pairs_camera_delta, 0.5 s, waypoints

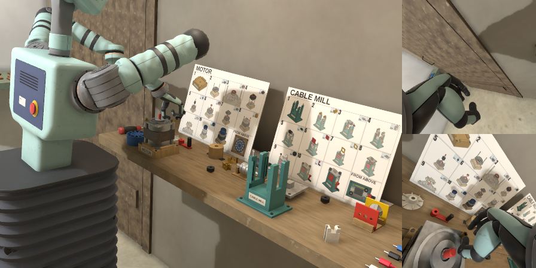R -105 -51 1664, -5 95 31, 96 -4 27, 9, tips 14 24 90, 14 55 92, 6 36 62. L -364 -194 1975, -6 95 31, 13 32 -94, 9, tips 15 -24 91, 14 -55 92, 5 -36 62. Base. Camera 612, 6 -95 -32

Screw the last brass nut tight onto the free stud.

R: position x=+0 y=+2 z=+4 rotation rx=+3.4 ry=-60.7 rz=-19.7 grip=+1 index index_x=+0 index_y=+0 index_z=+0 middle middle_x=+0 middle_y=+0 middle_z=+0 | L: position x=+0 y=+0 z=+0 rotation rx=+0.0 ry=+0.0 rz=+0.1 grip=+1 thumb thumb_x=+0 thumb_y=+0 thumb_z=+0 index index_x=+0 index_y=+0 index_z=+0 middle middle_x=+0 middle_y=+0 middle_z=+0
